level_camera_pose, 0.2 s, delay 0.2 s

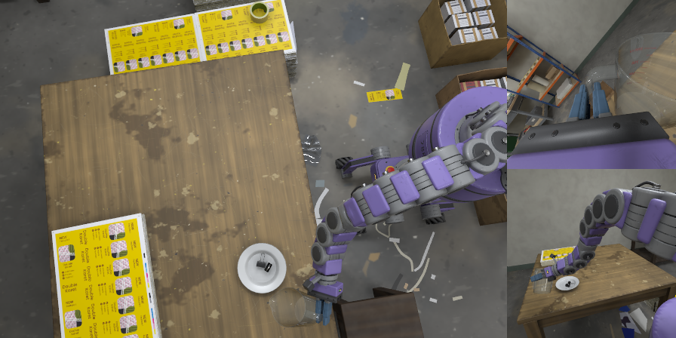R 211 1361 -179, -5 33 -94, -83 51 23, 12. Base. Camera 1561, 0 98 21, 100 0 0
R553840205495533406417551523012 B500500500

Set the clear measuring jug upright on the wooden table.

R558848203501537407405528511000
